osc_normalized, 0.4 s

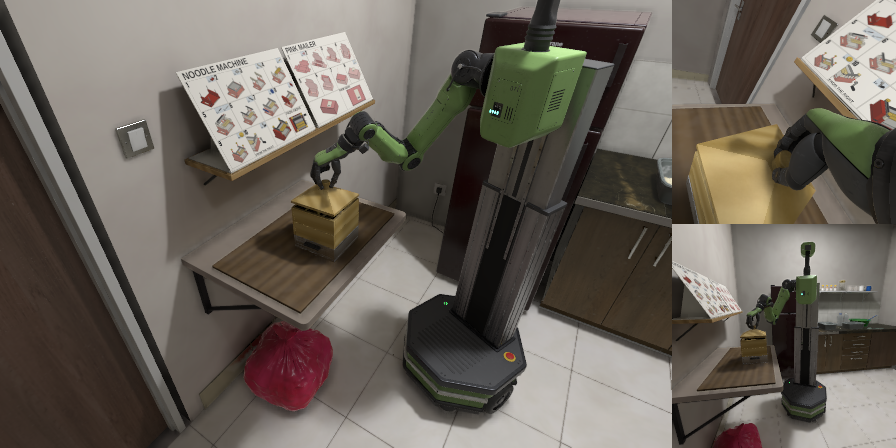R 525 -306 246, 6 -5 -100, 86 -50 8, 15, tips 15 28 124, 25 58 126, 6 60 125, -10 43 55. Base. Camera 1070 610 828, -44 -69 -57, -84 54 -1

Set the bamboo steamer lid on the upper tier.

[0.009, 0.005, -0.012, 0.023, 0.005, 0.002, 0.99, 0.000, 0.000, 0.000, 0.000, 0.000, 0.000, 0.000, 0.000, 0.000, 0.000, 0.000, 0.000, 0.000, 0.000, 0.000]
